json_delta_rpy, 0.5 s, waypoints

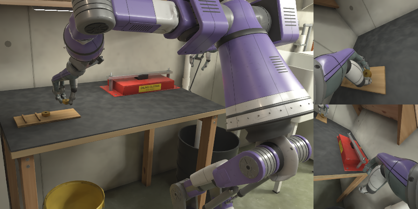R 533 -279 111, 16 20 -97, 62 74 25, 43, tips 15 18 124, 24 76 126, 7 75 125, -10 40 66. L 399 479 60, 2 1 -100, -86 -50 -2, 21, tips 15 -27 124, 24 -62 126, 6 -64 125, -10 -40 60. Base. Camera -628 777 433, 77 -53 -34, -55 -83 7

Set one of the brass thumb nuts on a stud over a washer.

{"right": {"position": {"x": 0.1, "y": 0.0, "z": -0.9}, "thumb": {"thumb_x": 0.0, "thumb_y": 0.1, "thumb_z": 0.0}, "index": {"index_x": 0.0, "index_y": 0.2, "index_z": 0.0}, "ring": {"ring_x": 0.0, "ring_y": 0.0, "ring_z": 0.1}}, "left": {"position": {"x": 62.6, "y": -99.6, "z": 32.4}, "rotation": {"roll": 0.6, "pitch": -1.6, "yaw": -13.0}, "grip": 0.07, "thumb": {"thumb_x": 1.7, "thumb_y": -17.7, "thumb_z": -5.0}, "index": {"index_x": -1.7, "index_y": 9.9, "index_z": -3.2}, "middle": {"middle_x": -0.2, "middle_y": 8.0, "middle_z": -3.0}, "ring": {"ring_x": 0.0, "ring_y": -1.0, "ring_z": -3.5}}, "base": {"forward": 0.3, "left": -0.2, "turn_left": 0.0}}
